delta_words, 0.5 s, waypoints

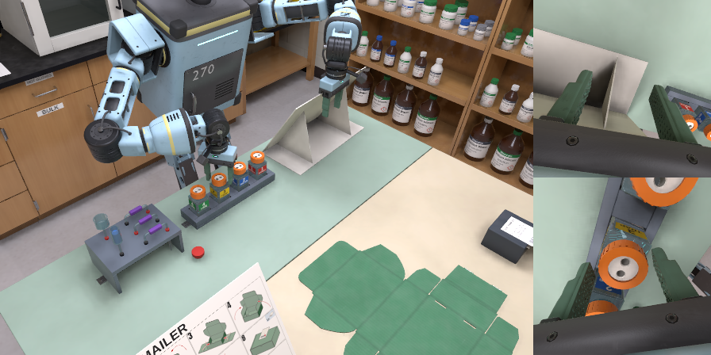R -136 932 1077, 0 100 0, -98 0 22, 62. L 227 783 1262, 0 100 0, -62 0 -78, 62. Base. Camera 1044, 1 65 76, 100 -2 0

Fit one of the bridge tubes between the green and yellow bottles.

R up 24 near 1 tipaway 0 L right 0 B500500500
